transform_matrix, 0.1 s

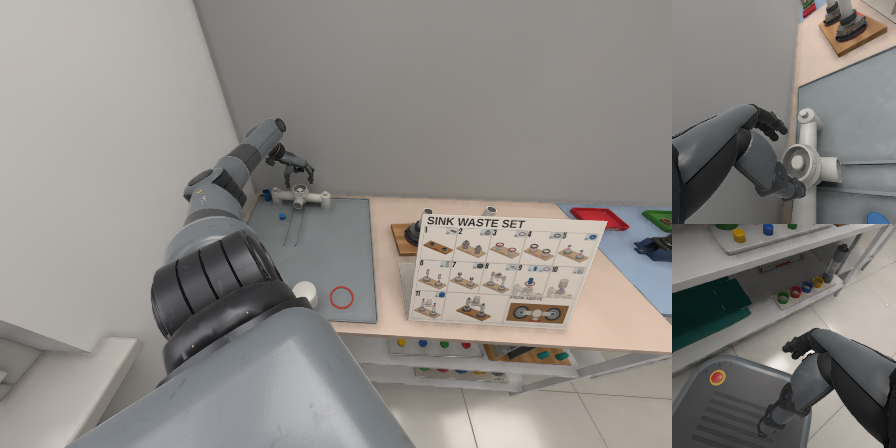R 190 -65 478, -37 37 -85, 90 -9 -43, 96, tips 17 -13 122, 29 106 123, 6 107 125, -18 107 121. L 415 751 942, 1 0 -100, -98 20 -1, 75, tips 17 -1 123, 28 -92 125, 6 -93 125, -13 -41 66. Base. Head 54 46. Camera 97 66 1465, 41 56 -72, 81 -59 0
right matrix: 0.235 0.899 -0.370 0.190 0.924 -0.088 0.373 -0.065 0.303 -0.429 -0.851 0.478; gripper: 0.096; thumb: 0.017 -0.013 0.122; index: 0.029 0.106 0.123; middle: 0.006 0.107 0.125; ring: -0.018 0.107 0.121
left matrix: -0.195 -0.981 0.007 0.415 -0.981 0.195 0.001 0.751 -0.003 -0.007 -1.000 0.942; gripper: 0.075; thumb: 0.017 -0.001 0.123; index: 0.028 -0.092 0.125; middle: 0.006 -0.093 0.125; ring: -0.013 -0.041 0.066
base: 0.000 0.000 0.000
head: 0.943 0.800

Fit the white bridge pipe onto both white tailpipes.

right index: 0.029 0.106 0.124
left matrix: -0.195 -0.981 0.006 0.413 -0.981 0.195 0.001 0.750 -0.002 -0.006 -1.000 0.924; index: 0.027 -0.093 0.125
head: 0.940 0.799
